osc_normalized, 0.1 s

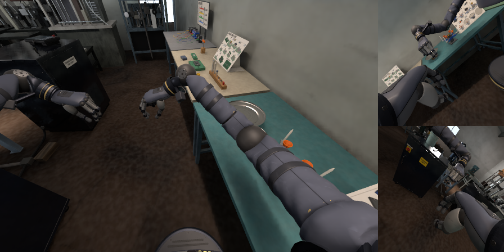R 560 131 211, 0 24 -97, -3 97 24, 22, tips 15 28 125, 24 65 125, 6 65 125, -10 40 66, -21 39 60. L 553 376 211, 1 -24 -97, -3 97 -24, 22, tips 15 -28 124, 23 -65 126, 6 -66 126, -10 -40 66, -21 -39 59. Base. Head -3 46. Camera 129 -4 583, 69 -4 -72, -5 -100 0

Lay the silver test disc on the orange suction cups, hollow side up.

[0.000, 0.000, 0.000, 0.000, 0.000, 0.000, 0.54, 0.000, 0.000, 0.000, 0.000, 0.000, 0.000, 0.000, 0.000, 0.000, 0.000, 0.000, 0.000, 0.000, 0.000, 0.000, 0.000, 0.000, 0.000, 0.000, 0.000, 0.000, 0.53, 0.000, 0.000, 0.000, 0.000, 0.000, 0.000, 0.000, 0.000, 0.000, 0.000, 0.000, 0.000, 0.000, 0.000, 0.000, 0.176, 0.000, 0.001, 0.000, 0.000]
